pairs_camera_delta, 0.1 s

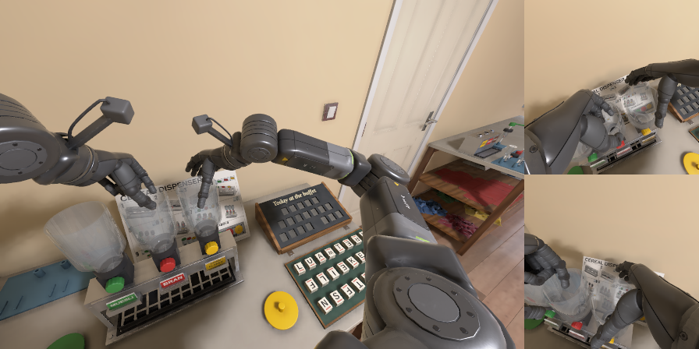R -167 31 478, -54 80 25, -45 -52 73, 96, tips 15 -23 118, 21 121 114, 4 115 120, -13 115 117, -28 110 98. L -228 43 395, 33 71 62, 41 49 -77, 22, tips 15 -21 124, 16 -72 125, 6 -43 74, -10 -40 66, -21 -39 59. Base. Head -41 32. Camera 678, 1 -84 -54

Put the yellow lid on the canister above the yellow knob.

R: position x=+9 y=-22 z=-4 rotation rx=+0.9 ry=+0.0 rz=+0.0 thumb thumb_x=+0 thumb_y=+1 thumb_z=-1 index index_x=+0 index_y=-2 index_z=+2 middle middle_x=+0 middle_y=+1 middle_z=-1 ring ring_x=+0 ring_y=+2 ring_z=-1 little little_x=-1 little_y=+3 little_z=-3 | L: position x=+37 y=+24 z=-28 rotation rx=-0.1 ry=+2.0 rz=+0.7 grip=+2 thumb thumb_x=+0 thumb_y=+2 thumb_z=+0 index index_x=-1 index_y=-1 index_z=+0 middle middle_x=+0 middle_y=+0 middle_z=+1 ring ring_x=+0 ring_y=-1 ring_z=+0 little little_x=+0 little_y=+0 little_z=+0 | base forward=+0 left=+0 turn_left=+0.0 | head pan=+0.1 tilt=+0.0
